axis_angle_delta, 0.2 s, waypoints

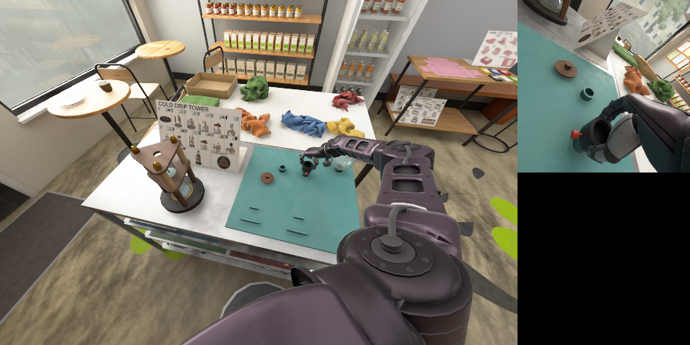R 478 -483 898, -1 0 -100, 94 34 -1, 41, tips 12 12 104, 20 65 105, 5 66 105, -8 34 50, -18 33 45. Base. Head -28 52. Camera 118 -39 1506, 55 -29 -78, -46 -89 0

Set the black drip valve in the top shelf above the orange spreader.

position: 1.4 4.9 5.0; rotation: 0.60 -0.78 0.19 0.1; gripper: 2.7; thumb: 0.1 1.5 -0.2; index: -0.1 -0.8 -0.1; middle: 0.0 -0.8 -0.1; ring: 0.0 0.1 -0.2; little: 0.0 0.1 -0.1
base: 0.0 0.0 0.0
